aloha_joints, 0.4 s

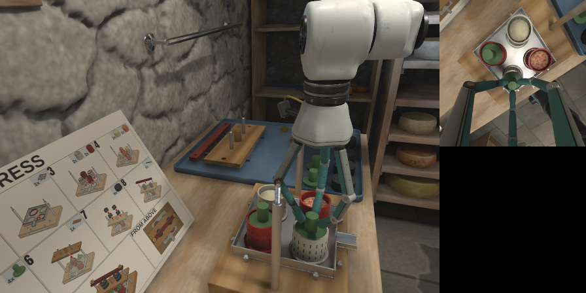R joints 91 24 -99 125 84 -82 -98, 424 31 122, 0 0 -100, -95 -33 0, 24, tips 0 -19 199, 16 9 199, -15 9 199. Torso joints 381. Base. Camera 432 450 453, 31 -85 -43, -95 -31 -6
[1.592, 0.424, -1.735, 2.182, 1.469, -1.437, -1.709, 0.14, 0.000, -0.019, 0.199, 0.016, 0.009, 0.199, -0.015, 0.009, 0.199, 0.381, 0.000, 0.000, 0.000]

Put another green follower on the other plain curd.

[1.706, 0.551, -1.618, 2.264, 1.647, -1.517, -1.677, 0.17, 0.000, -0.022, 0.199, 0.019, 0.011, 0.199, -0.019, 0.010, 0.199, 0.382, 0.000, 0.000, 0.000]
